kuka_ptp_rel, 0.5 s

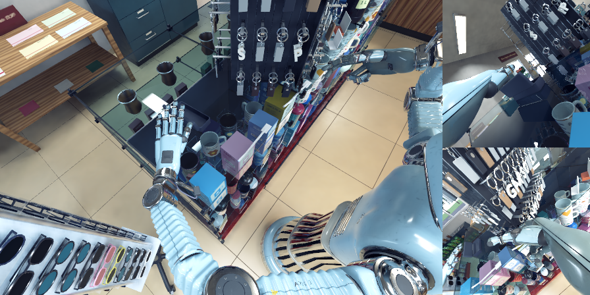R joints 17 72 54 135 -81 98 -61, 348 -262 976, 29 90 -33, 81 -41 -42, 84, tips 76 60 112, 26 167 122, 7 154 127, -9 58 72, -18 55 80. L joints 100 69 -117 75 -139 -36 -113, 667 168 825, 32 -38 -87, -56 67 -50, 54, tips 58 -140 61, 29 -204 87, 5 -218 91, -19 -206 87, -44 -175 76. Torso joints 507. Camera 301 339 1428, 35 -34 -87, -76 -64 -5

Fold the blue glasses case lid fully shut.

R: PTP_REL {A1 -7.33, A2 -5.81, A3 -1.90, A4 -3.42, A5 4.90, A6 -2.05, A7 6.75}
R: GRIP(83.6)
R: SET_little({little_x -1.9, little_y 1.6, little_z -5.1})
L: PTP_REL {A1 -4.42, A2 -1.00, A3 3.34, A4 0.98, A5 2.76, A6 2.05, A7 -5.11}
L: GRIP(54.0)
SET_torso({t1 1.0})
